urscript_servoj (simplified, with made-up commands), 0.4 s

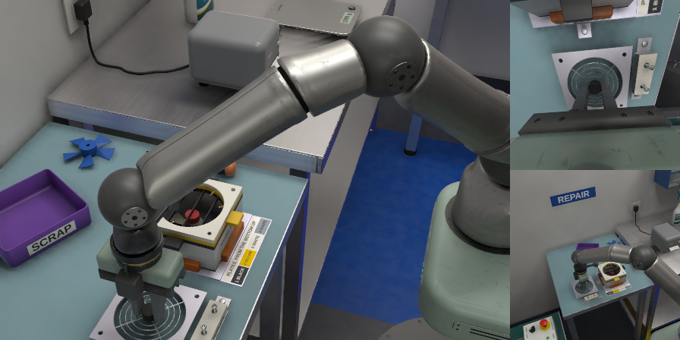R joints -43 45 -5 74 4 62 128, 521 404 830, 0 0 -100, -100 0 0, 23. Torso joints 398. Base. Camera 191 894 1586, 24 -72 -65, -95 -32 0
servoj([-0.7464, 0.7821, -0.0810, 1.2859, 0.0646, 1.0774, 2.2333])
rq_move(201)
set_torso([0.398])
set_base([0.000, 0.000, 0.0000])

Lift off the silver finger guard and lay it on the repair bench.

servoj([-0.7473, 0.7961, -0.0811, 1.3003, 0.0667, 1.0491, 2.2322])
rq_move(171)
set_base([0.000, 0.000, -0.0001])
